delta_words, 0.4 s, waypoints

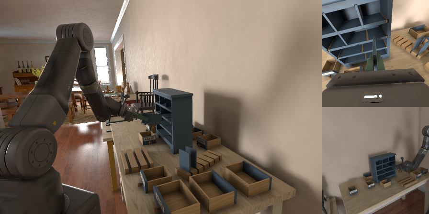R -95 269 942, 88 42 21, 20 8 -98, 7. Base. Camera 1252, -1 21 98, 100 4 0

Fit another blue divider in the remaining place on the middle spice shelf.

R right 5 up 10 away 25 tipnear 3 ccw 7 tipright 7 close 7 B500500500
